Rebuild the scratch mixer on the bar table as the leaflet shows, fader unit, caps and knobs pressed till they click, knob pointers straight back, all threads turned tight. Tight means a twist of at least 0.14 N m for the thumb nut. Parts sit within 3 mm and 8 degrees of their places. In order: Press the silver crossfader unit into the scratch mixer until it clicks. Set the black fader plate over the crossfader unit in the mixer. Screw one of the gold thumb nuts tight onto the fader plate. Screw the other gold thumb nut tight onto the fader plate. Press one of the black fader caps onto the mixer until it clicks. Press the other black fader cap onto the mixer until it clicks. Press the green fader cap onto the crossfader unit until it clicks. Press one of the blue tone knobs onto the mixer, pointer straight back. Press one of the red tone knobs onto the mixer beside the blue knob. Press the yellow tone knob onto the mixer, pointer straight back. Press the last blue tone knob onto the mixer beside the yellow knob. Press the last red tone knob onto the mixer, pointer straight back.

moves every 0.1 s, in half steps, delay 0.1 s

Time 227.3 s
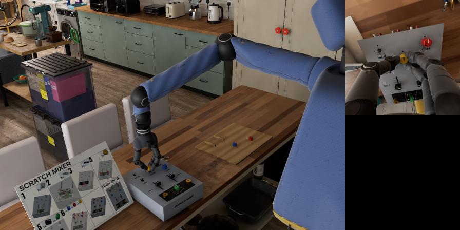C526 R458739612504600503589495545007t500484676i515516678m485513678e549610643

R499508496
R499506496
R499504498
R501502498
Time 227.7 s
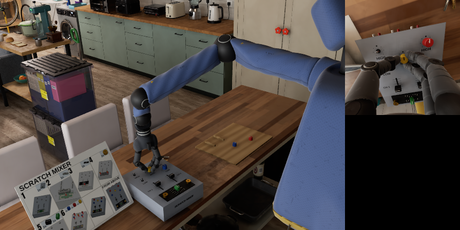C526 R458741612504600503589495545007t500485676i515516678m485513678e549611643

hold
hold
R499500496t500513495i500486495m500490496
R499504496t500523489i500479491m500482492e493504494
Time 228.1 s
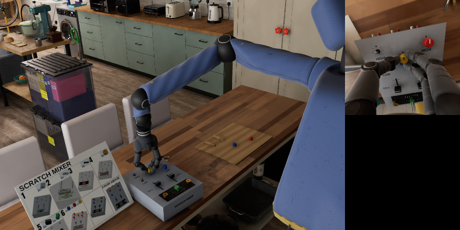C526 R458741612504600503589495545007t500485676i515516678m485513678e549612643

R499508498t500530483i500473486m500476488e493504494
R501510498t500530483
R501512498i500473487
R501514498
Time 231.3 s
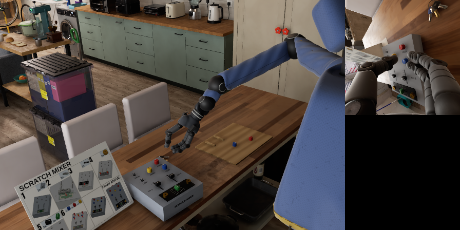C526 R489725634432571484568570522022t500477677i515522678m485522678e643628686

R582504554495514532500e662556490
R588506555498514522500e647542483
R591498560498514514500e630516478
R593502559500516506500e618500477
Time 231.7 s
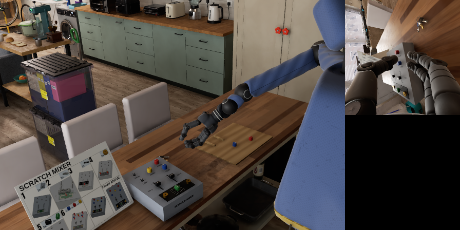C526 R505726645420559489558580514022t500477677i515522678m485522678e668635685

R591500558502516501500
R589500558503516497500
R589498558503516490500
R589498558500518479500
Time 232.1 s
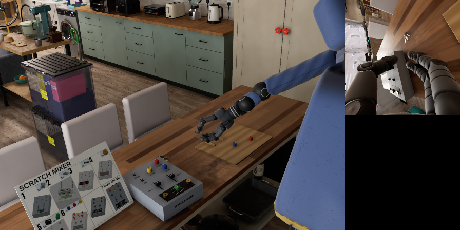C526 R527726661420561501560579507022t500477677i515522678m485522678e696633678

R587498557500518466500e541460487
R585504559498516458500
R582512560495516453500
R584524561494516450500
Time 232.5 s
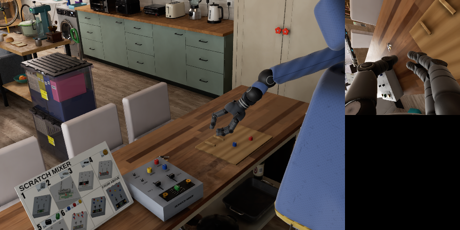C526 R547728675440580509580560497022t500477677i515522678m485522678e701626676

R582536560492516450500e455472518
R577546556490516449500e437474523
R565552549490512451500
R546556535487510452500
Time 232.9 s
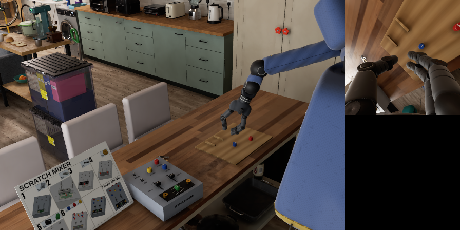C526 R565738688471595507594530485022t500477677i515522678m485522678e692622680

R527554523488506455500
R510546509491504462500
R501536502492502471500
R501526498
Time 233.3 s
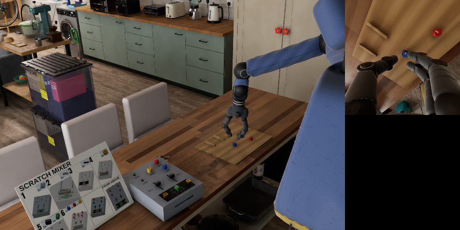C526 R569748691495600501598505481022t500477677i515522678m485522678e675622684

R499516496500500494500
hold
hold
hold
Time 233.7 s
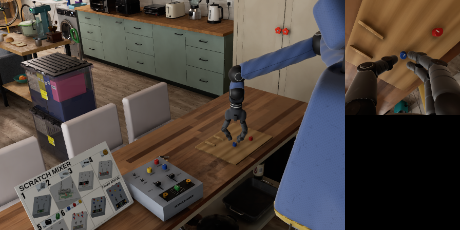C526 R569752691500600500598500481022t500477677i515522678m485522678e668623685

R499498498
hold
hold
R501500498500506500500
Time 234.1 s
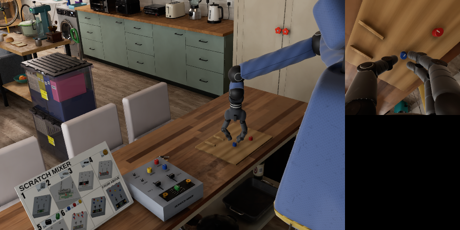C526 R569752691500600500598500481022t500477677i515522678m485522678e668623685

R501504498500512500500e496500501
R499508498500520500500
R499512498500524500500
R501516498500522500500
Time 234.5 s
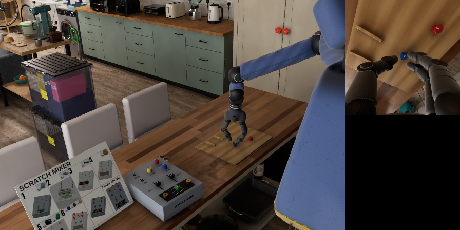C526 R569754691500600499595500468022t500477677i515522678m485522678e667623685

R499514498502514501500
R499514498502506501500
R499512496500502500500
R501508496
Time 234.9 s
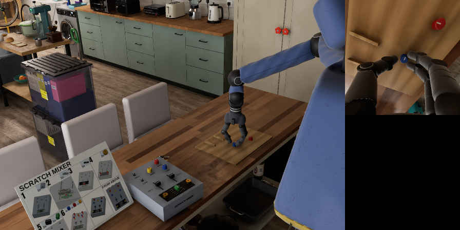C526 R569758691500600500592500461022t500477677i515522678m485522678e666625685

R501504496
hold
R499498498
hold
hold
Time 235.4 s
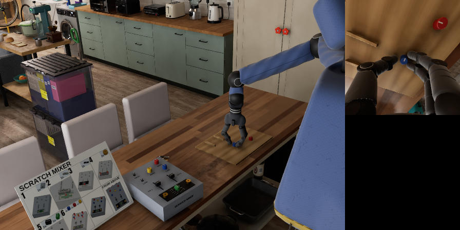C526 R569759691500600500592500461022t500477677i515522678m485522678e666626685

Rt500503500i500498500m500497500
Rt500506500i500496500m500494500
Ri500496500
Rt500506500i500496500m500494500
Rt500501500i500496501m500499500
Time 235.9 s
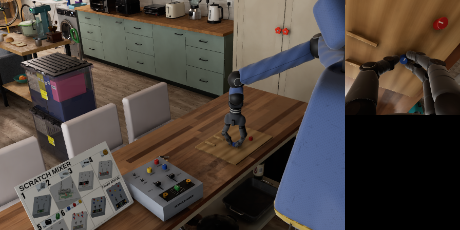C526 R569759691500600500592500461013t500482677i515518678m485517679e666626685

Ri500496500
Ri500495500
Ri500494499
Rt500505498i500498499m500496498
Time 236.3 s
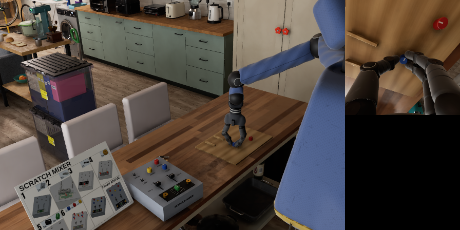C526 R569759691500600500592500461012t500481677i515514678m485517679e666626685

Rt500510496i500496498m500493497
Rt500511496i500496498m500492497
Rt500509497i500495498
hold
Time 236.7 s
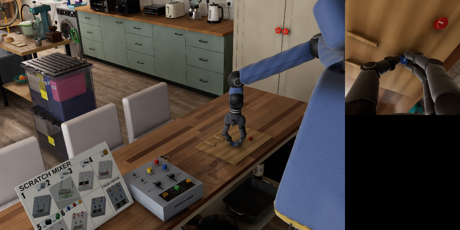C526 R569759691500600500592500461009t500484676i515514678m485516678e666626685

Ri500494498
hold
Rt500509497m500492498
Rm500491497
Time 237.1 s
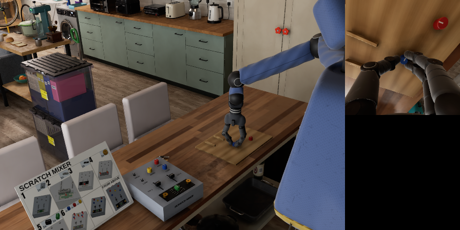C526 R569759691500600500592500461008t500484677i515513678m485516678e666626685

Rt500509496
R501494496i500494497
R501478496
R501458496t500509496
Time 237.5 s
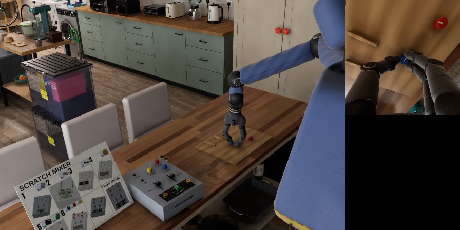C526 R569759691500600500592500461008t500484676i515513678m485516678e666626685

R501442496503500505500t500510496m500490496
R501432496505500512500
R500426492508498523500i500493497e584480483
R492420485513496535500m500490496
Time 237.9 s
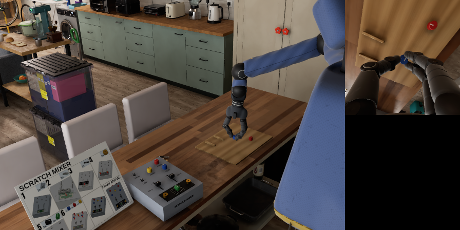C526 R569746691493600502592507462008t500484676i515513677m485516678e673622684

R478424470515490542500t500511496
R458430458514484544500
R436442443516476544500
R418456432516472544500
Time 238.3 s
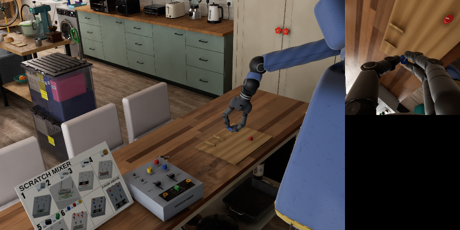C526 R559729683459591511587542476008t500484676i515513677m485516678e697622678

R412472426515470546500e540524485
R410488425515468546500
R410496425513468546500
R412502424512468545500
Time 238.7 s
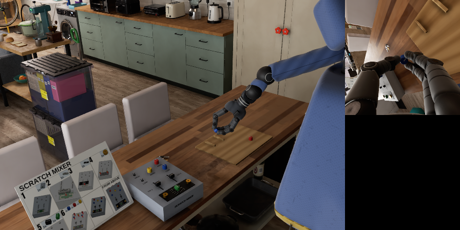C526 R539726667431572506573569500008t500484676i515513677m485516678e700628677

R410502423512470537500e467540511
R408500425510472524500e433526522
R402500423509472513500
R402500423510470507500
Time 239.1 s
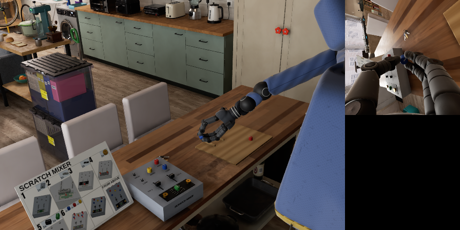C526 R519726650419559495557580519008t500484676i515513677m485516678e686634681

R404498421512470503500
R406496422513472500500e385504520
R410498425514474489500e376498517
R412496430516476480500e369506511
